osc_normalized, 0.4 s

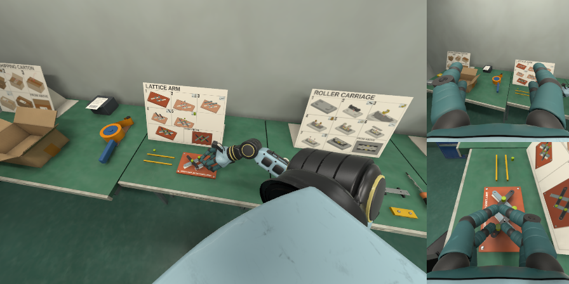R 393 -226 77, 58 53 -62, 67 -74 0, 0, tips 19 -5 131, 19 8 131, -19 12 131, -19 -12 131. L 376 375 540, 84 -54 -7, -55 -84 -1, 112, tips 19 66 131, 19 -66 131, -19 -66 131, -19 66 131. Base. Head -38 51. Camera 111 -47 628, 49 -39 -78, -62 -78 0

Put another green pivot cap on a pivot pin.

[0.106, 0.150, -0.049, 0.000, 0.000, 0.000, 1.00, 0.000, 0.000, 0.000, 0.000, 0.000, 0.000, 0.000, 0.000, 0.000, 0.000, 0.000, 0.000, 0.005, 0.003, -0.002, 0.000, 0.000, 0.000, -1.00, 0.000, 0.000, 0.000, 0.000, 0.000, 0.000, 0.000, 0.000, 0.000, 0.000, 0.000, 0.000, 0.000, 0.000, 0.000, 0.000, 0.000]
